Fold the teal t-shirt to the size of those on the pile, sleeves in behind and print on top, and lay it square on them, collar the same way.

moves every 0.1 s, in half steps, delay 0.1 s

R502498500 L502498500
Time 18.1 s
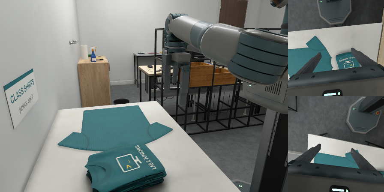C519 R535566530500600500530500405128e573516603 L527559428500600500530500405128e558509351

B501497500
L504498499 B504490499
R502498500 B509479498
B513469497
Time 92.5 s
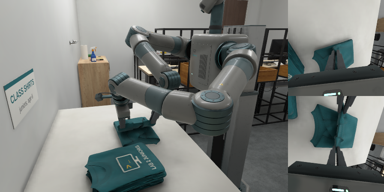C519 R508605463477587544473451583006e491510502 L472605452494587549473452583008e545549368

R511542476507498503500e502618484 L511540476509500503500
R508528487e501596494 L506526485
hold
R500500502500500502500
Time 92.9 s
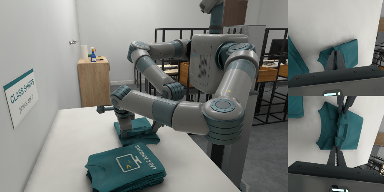C519 R509612459476585547474448581006e491526500 L474611448493585552474448581008e550552366

hold
L502498502
hold
hold
hold
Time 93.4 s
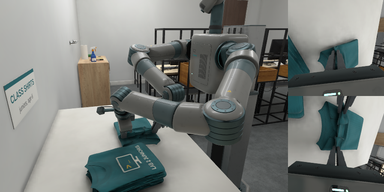C519 R509612459475585547474448581006e491526500 L474611448493585552474448581008e550552366

L501498504
hold
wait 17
R502500500493500497510 L504498499494500499500
R503500495487500496500 L503498495487500496507
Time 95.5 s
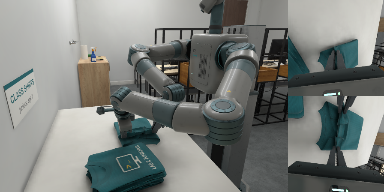C519 R509612459475585547474448581006e491526500 L474611448493585552474448581008e549552367

R505498491479500493500 L505496491479500493500
R504498489475500494509 L504496489474500492510
R506498487472500492500 L506498487472500492500
R506498485470500490509 L506498485471500492509
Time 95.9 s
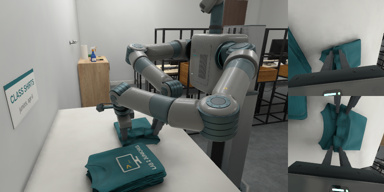C519 R510612457479591536472459587025e486525506 L474611446496591541472459587025e544549369

R508498485470500490500 L506498485471500492500
R506498487472500490506 L506498487470500490506
R506498489476500491500 L506498489474500492500
R505498491479500493500 L505498491479500493500
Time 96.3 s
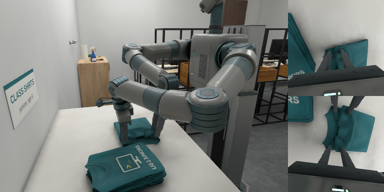C519 R510612454484597519470477593040e480525514 L475611443502597525470477593040e538545372

L503496493487500496500
hold
hold
hold
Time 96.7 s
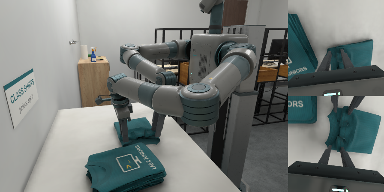C519 R511612453487598512469485594040e479526517 L475611442504598517470485594040e536543373

hold
R503500495496500499497 L503500495496500501497
R504500489494500499495 L504500489494500499494
R506500485492500499500 L506500485491500497500
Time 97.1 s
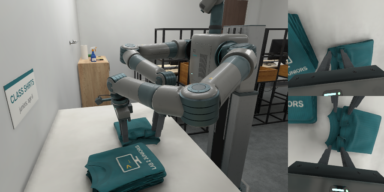C519 R511612452487599511469486594035e479526517 L476612441504599516470486594034e536543373

R507500483492500499496 L506500483491500497497
R507500483491500497500 L507500483491500497500
R507500483491500497500 L507500483492500499497
R507500483491500497500 L508500485492500499500
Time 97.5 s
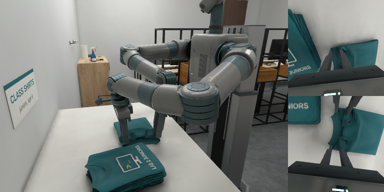C519 R512612449489599506469491595031e479527517 L477612438506599511470491595028e536542373

R507500483491500497494 L508500485491500497497
R506500485493500497500 L508500485491500497500
R506500485493500497500 L507500483491500497497
R508502485491500497500 L507500483493500497500
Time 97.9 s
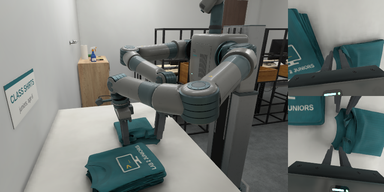C519 R513612446490600502469495595025e479529517 L478612435507600507470496595022e536541373

R508498485492500499500 L506498485493500497500
R504484489 L504484489
R503464495498500500497 L503466495e496476499
R502448500 L502446500
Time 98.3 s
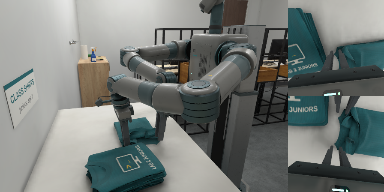C519 R514611443491600498469499595025e479528517 L479611432509600503470499595022e536539373

R502440502 L502438502
R501440504 L503440504
R502448502 L503448504
R500466502 L500464502
